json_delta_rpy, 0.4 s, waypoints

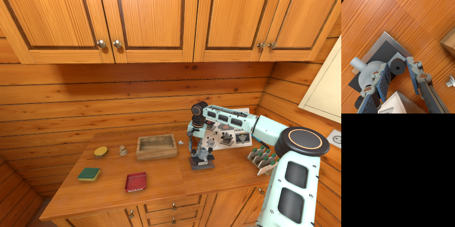R 535 21 127, 0 0 -100, 37 93 0, 33. Base. Camera 11 140 662, 88 5 -48, 6 -100 0

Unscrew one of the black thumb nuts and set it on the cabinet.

{"arm": {"position": {"x": -0.1, "y": 0.2, "z": 0.2}, "rotation": {"roll": 0.0, "pitch": 0.0, "yaw": -50.9}}, "base": {"forward": -0.1, "left": 0.0, "turn_left": 0.0}}
